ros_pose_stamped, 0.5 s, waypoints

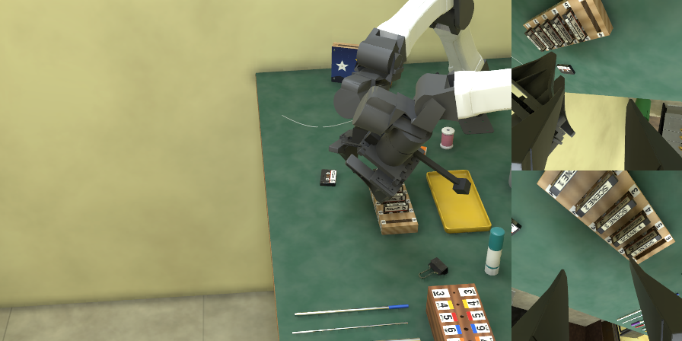R 344 34 85, 11 24 -96, -85 52 3, 68. L 333 168 148, 26 -53 -81, 62 73 -28, 68. Camera 590 1396 1079, -1 -81 -58, -100 4 -4
right_pose: {position: {x: 0.3439, y: 0.0340, z: 0.0848}, orientation: {x: -0.482, y: 0.866, z: 0.077, w: 0.108}}
right_gripper: {position: 0.0681}
left_pose: {position: {x: 0.3326, y: 0.1676, z: 0.1484}, orientation: {x: 0.290, y: 0.905, z: -0.224, w: 0.217}}
left_gripper: {position: 0.0681}

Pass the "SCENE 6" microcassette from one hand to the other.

right_pose: {position: {x: 0.3805, y: -0.0098, z: 0.0748}, orientation: {x: -0.232, y: 0.967, z: 0.041, w: 0.099}}
left_pose: {position: {x: 0.3305, y: 0.0947, z: 0.1468}, orientation: {x: 0.432, y: 0.806, z: -0.145, w: 0.376}}
